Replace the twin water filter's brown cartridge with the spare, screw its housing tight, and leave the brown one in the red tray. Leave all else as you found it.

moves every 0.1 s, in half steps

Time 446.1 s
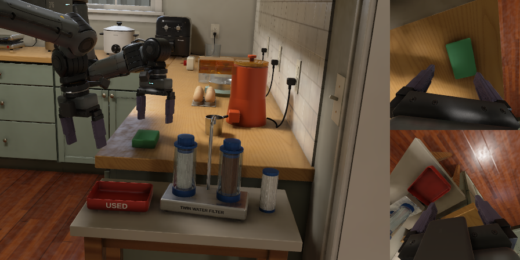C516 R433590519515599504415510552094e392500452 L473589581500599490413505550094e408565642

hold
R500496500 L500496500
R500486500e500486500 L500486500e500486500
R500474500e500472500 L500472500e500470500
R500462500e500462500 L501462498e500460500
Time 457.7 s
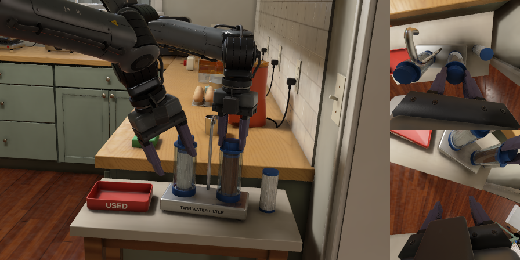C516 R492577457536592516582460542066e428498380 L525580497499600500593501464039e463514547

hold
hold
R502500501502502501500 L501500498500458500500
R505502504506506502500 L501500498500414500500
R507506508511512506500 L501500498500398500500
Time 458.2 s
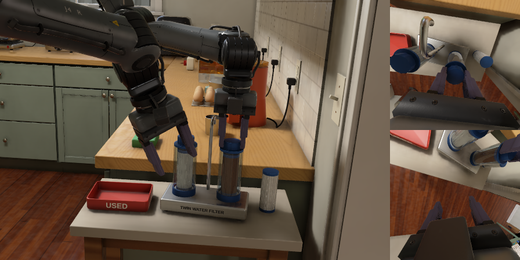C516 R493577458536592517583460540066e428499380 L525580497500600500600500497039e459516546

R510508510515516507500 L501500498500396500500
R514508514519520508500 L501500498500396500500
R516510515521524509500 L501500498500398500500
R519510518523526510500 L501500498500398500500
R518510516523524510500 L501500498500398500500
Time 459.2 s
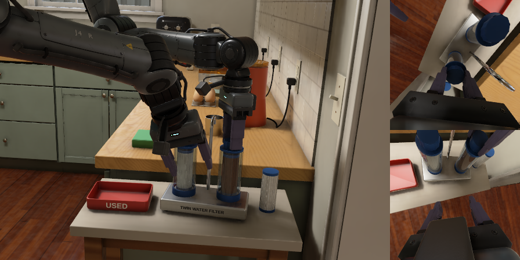C516 R501583466531587538595472485066e428506386 L525579497500600500463500593039e448522545

R518510516523524510500 L501500498500398500500
R518510516523524510500 L501500498500398500500e502500501
R518510516523524510500 L501500498500398500500
R519510518524524509500 L501500498500394500500
R519510515521524509500 L501500498500396500500e503498500
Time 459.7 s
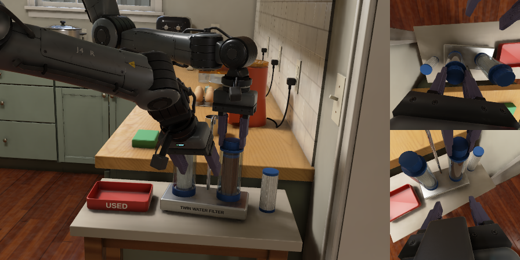C516 R506586471534580549590488459066e426510391 L525579497500600500402500521039e448522545

R514508514519522508500 L501500498500398500500
R514506511517520508500 L501500498500398500500
R511506506511514506500 L501500498500398500500e504500501
R508502506508508503500 L501500498500406500514
L501500498500436500500
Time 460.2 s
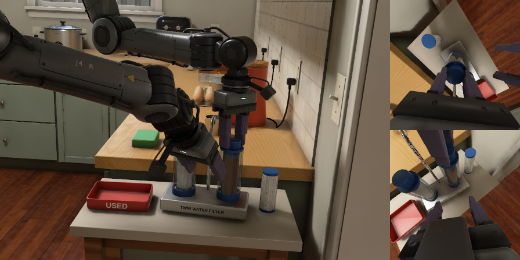C516 R509588474537575554583500444066e425513394 L525579497500600500426500433039e448522545

hold
hold
L500500500500508500500
L500500500500546500500
L500500500500588500500
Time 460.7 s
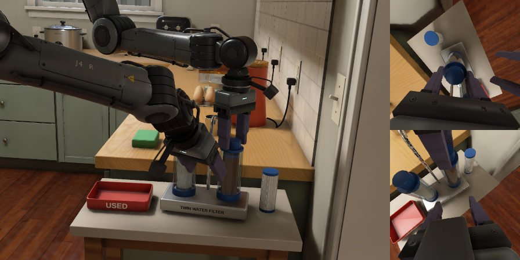C516 R509587474537575555583500444066e425513395 L525579497500600500423500436053e448522545

L500500500500606500500
L500500500500608500500
L500500500500608500500
L500500500500608500500
L500500500502608501500
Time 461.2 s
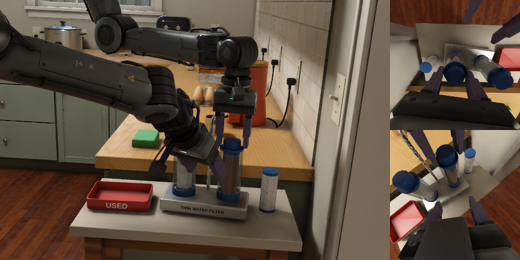C516 R509587474537575555583500444066e425513394 L525579497501600500406501533053e450521546

L500500500502608501500e524488499
L500500500499608502500
L502500501499606502500
L500500500500606500500
L501500498500608500500e536480503
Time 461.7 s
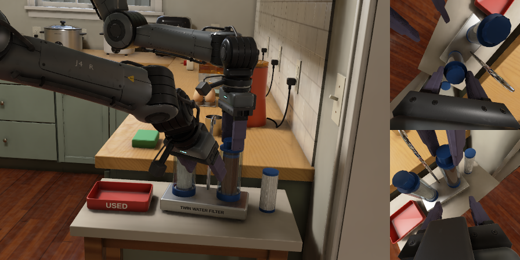C516 R509587474537575555583500444066e425513394 L525579497501600500481500598053e456518546

L500500500499608502500
L500498500499606502500
L499500502502606501500
L500500500502608501500e520486503
L500500500500608500500e503498500
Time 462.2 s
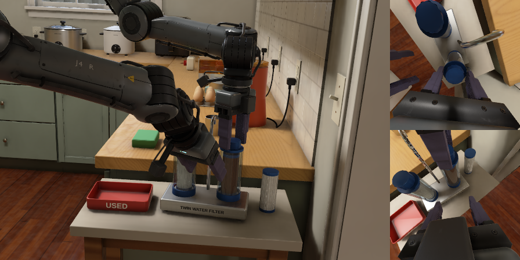C516 R510587474537575555583500444066e425513394 L525579497500600500575500566053e465512547

L498502499499608502500e496504499
R500500500 L500500500500608500500e500500500
L500500500500608500500e502498501
L500500500500608500500e499500502
L500500500500608500500e496502499
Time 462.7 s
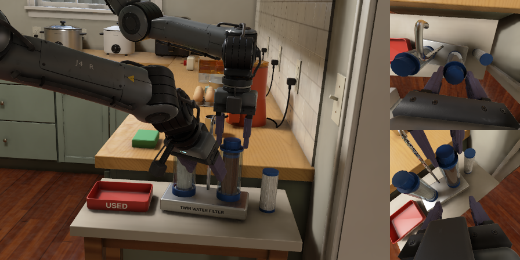C516 R509587474537575555583500444066e425513394 L525579497500600500595500470053e465512547

L500500500500608500500e500500500
L500500500500608500500e502500501
L500500500500610500500e500502500
L500500500500608500500e502500501
L500500500500608500500e502500501
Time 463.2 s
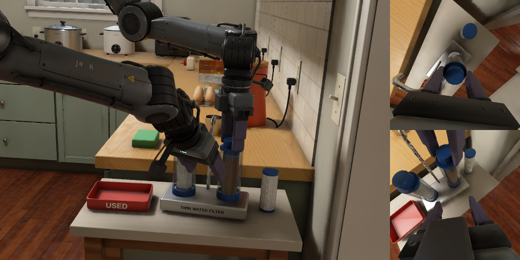C516 R509587474537575555583500444066e425514394 L525579497500600500522500403053e465512547

L500500500500602500500e497500500
L500500500500562500500
L500500500499520502500
L502500501
L500498500500500500478
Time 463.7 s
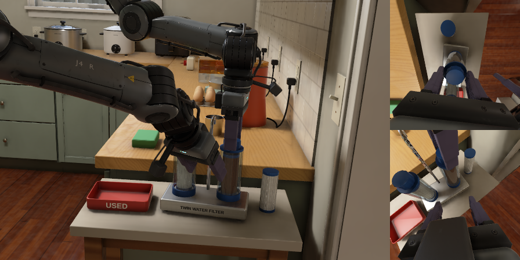C516 R510587474537575555583500444066e425513395 L525579497499600500474500403053e465512547

hold
hold
hold
hold
hold
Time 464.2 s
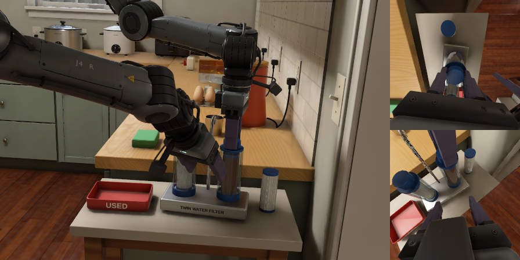C516 R509587474537575555583500444066e425513395 L525579497500600500474500403039e465512547

hold
hold
L501500498500454500500
L501500498500408500500e461528492
L501500498500392500500
L501500498500390500500
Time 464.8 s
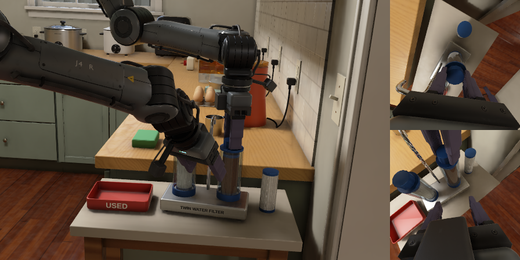C516 R509588474537575555583500444066e425513395 L525579497500600500528500404039e459516546

L501500498500390500500
L500500497500390500500
L500500497500390500500
L501500498500390500500
L501500498498390499500
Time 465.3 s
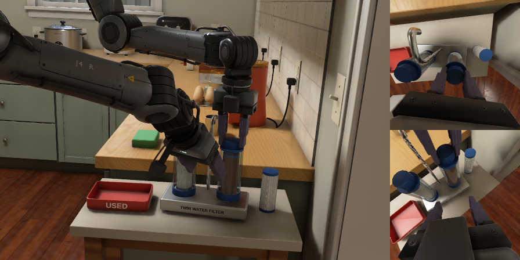C516 R509587474537575555583500444066e425513394 L525579497500600501597500475039e452520546

L501500498498390499500
L502500497498390499500
L502500497498390499500
L502500497498392499500
L502500497498392499500
